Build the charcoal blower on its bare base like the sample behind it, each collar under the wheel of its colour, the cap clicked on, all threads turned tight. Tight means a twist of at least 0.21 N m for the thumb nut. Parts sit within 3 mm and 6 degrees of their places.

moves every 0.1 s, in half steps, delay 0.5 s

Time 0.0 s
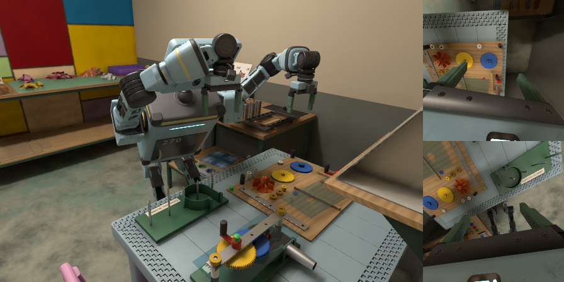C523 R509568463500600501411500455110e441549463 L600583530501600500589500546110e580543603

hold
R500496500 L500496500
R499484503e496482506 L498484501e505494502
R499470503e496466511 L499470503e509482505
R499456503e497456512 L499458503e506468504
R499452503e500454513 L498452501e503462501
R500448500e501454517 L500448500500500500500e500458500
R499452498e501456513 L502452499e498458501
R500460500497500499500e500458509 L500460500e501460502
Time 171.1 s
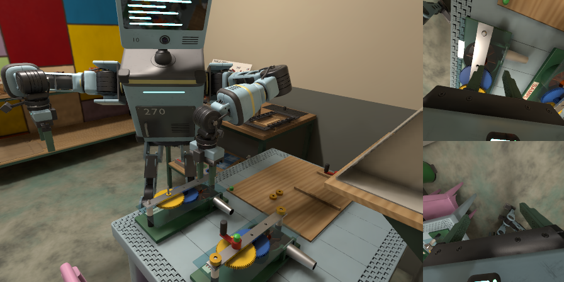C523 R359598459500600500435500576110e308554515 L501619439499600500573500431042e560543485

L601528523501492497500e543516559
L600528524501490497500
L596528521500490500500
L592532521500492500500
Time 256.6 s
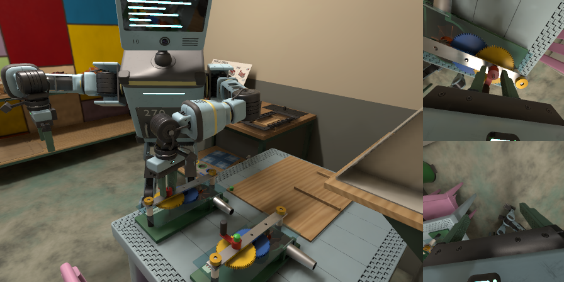C523 R359598459500600500435500576110e308555515 L469620424500600500440500420033e531561470

L583500563502504499500
L582508561502504499500
L580514562500504500500
L580516562500504500500e580504557
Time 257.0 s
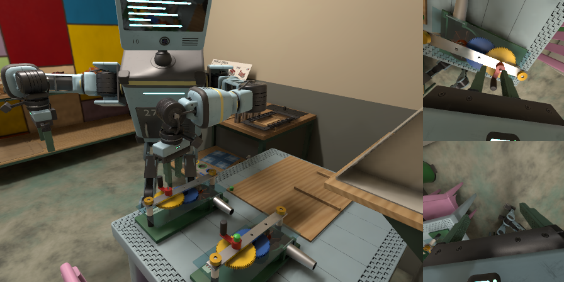C523 R359598459500600500435500576110e308555515 L474609429500600499439499421033e536554471

L580520562502504499500e575504562
L579524560502504499500e571510566
L577530561502504499500
L573538556500504500500
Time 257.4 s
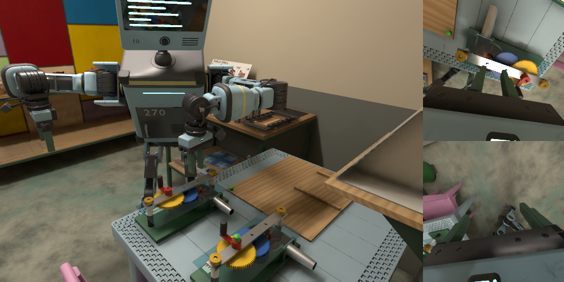C523 R359598459500600500435500576110e308555515 L492609442500600499436499423033e556554480

L569550554
L552564540502502499500
L531578523502502499500
L511572510e503520507
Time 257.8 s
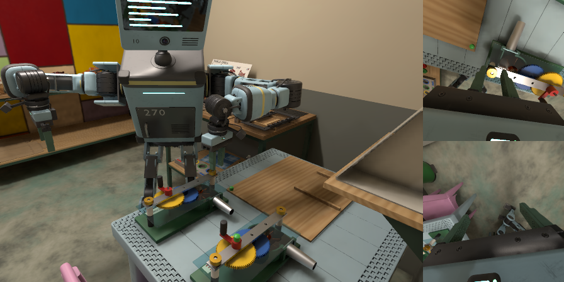C523 R359598459500600500435500576110e308555515 L509614455500600499434499425033e573556494

L504550503e500514500
L500526500e499508498
L500512500e500508500
hold
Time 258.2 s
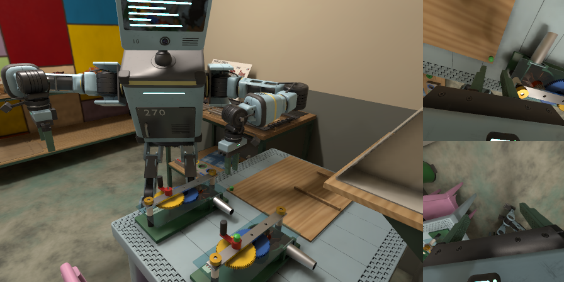C523 R359598459500600500435500576110e308555515 L522626465500600499433500426033e584562509

hold
hold
hold
L500510500
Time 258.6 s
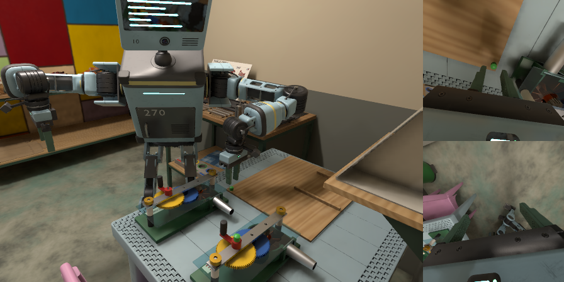C523 R359598459500600500435500576110e308555515 L523636466500600500432500426033e585566509

L498522501
L498534501
L500538500
L500528500
L500516500498500501500
L500508500
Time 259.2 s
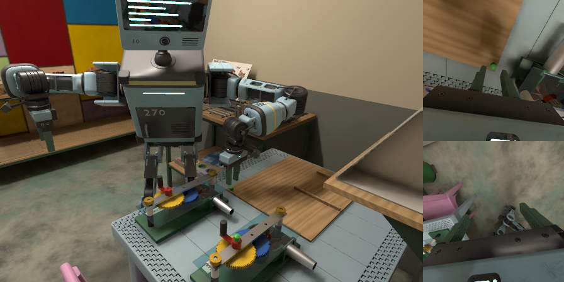C523 R359598459500600500435500576110e308555515 L523637466500600499432500426033e585566509

hold
hold
hold
L500500500500500500476
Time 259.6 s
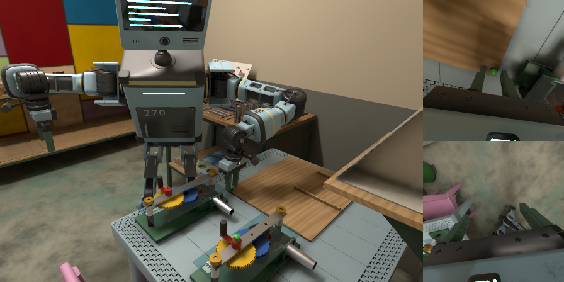C523 R359598459500600500435500576110e308555515 L523644466500600500432500426033e584569509

hold
hold
hold
hold
hold
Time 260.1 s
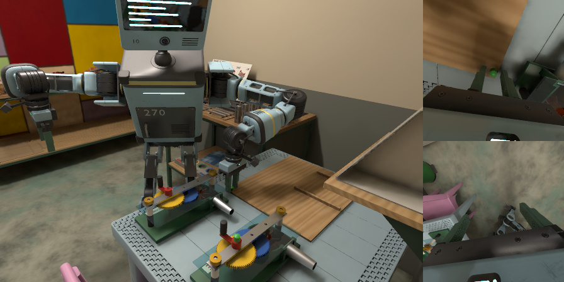C523 R359598459500600500435500576110e308555515 L523645466500600499432499426033e584570509

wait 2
L500486500
L500470500
L500442500e504470503
L498420496
L489410490
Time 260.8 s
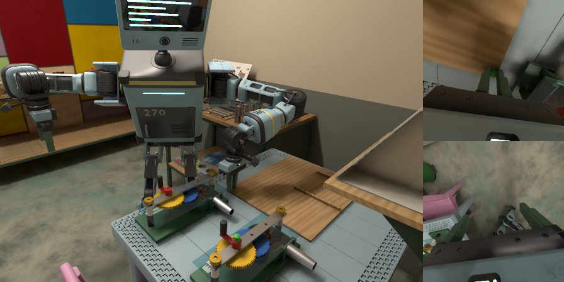C523 R359598459500600500435500576110e308555515 L523645466500600499432499426015e584570509

L475414481502502499500
L454426464
L435442451500502500500e450470431
L425456444500504500500e441474426
